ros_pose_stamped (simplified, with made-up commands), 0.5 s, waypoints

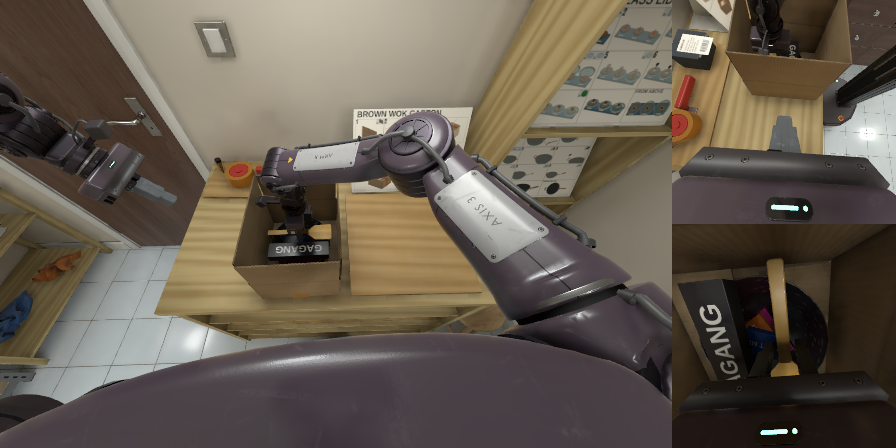R 519 69 877, 0 0 -100, 100 -6 0, 30. L 487 332 1105, -4 -57 -82, -100 7 0, 0. Base. Head -6 56. Camera 128 -4 1490, 55 -6 -83, -10 -99 0
right_pose: {position: {x: 0.5195, y: 0.0690, z: 0.8773}, orientation: {x: 0.727, y: 0.686, z: 0.000, w: 0.001}}
right_gripper: {position: 0.0300}
left_pose: {position: {x: 0.4869, y: 0.3319, z: 1.1050}, orientation: {x: 0.649, y: -0.698, z: 0.207, w: 0.220}}
left_gripper: {position: 0.0000}
base: {forward: 0.0000, left: 0.0000, turn_left: 0.000}
head: {pan: -0.103, tilt: 0.978}

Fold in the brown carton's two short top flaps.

right_pose: {position: {x: 0.5189, y: 0.0693, z: 0.9915}, orientation: {x: 0.727, y: 0.686, z: 0.000, w: 0.001}}
left_pose: {position: {x: 0.5242, y: 0.2914, z: 1.1060}, orientation: {x: 0.739, y: -0.626, z: 0.199, w: 0.149}}
left_gripper: {position: 0.0001}
base: {forward: -0.0001, left: 0.0000, turn_left: 0.000}
head: {pan: -0.105, tilt: 0.977}
